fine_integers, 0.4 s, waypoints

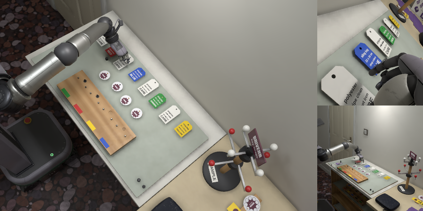R 627 -155 58, 11 -2 -99, 0 -100 2, 43, tips 12 2 104, 12 77 105, 5 37 62, -8 34 55. Base. Camera 117 -827 1314, 35 26 -90, 76 -64 11
62710,-15464,5750,31138,-58,1656,4252,1245,162,10423,1244,7694,10516,532,3653,6245,-830,3377,5527,0,0,0

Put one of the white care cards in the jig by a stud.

62812,-15642,2261,31138,-52,1656,4275,1276,178,10436,1277,7696,10537,532,3655,6257,-832,3379,5481,1,-9,0
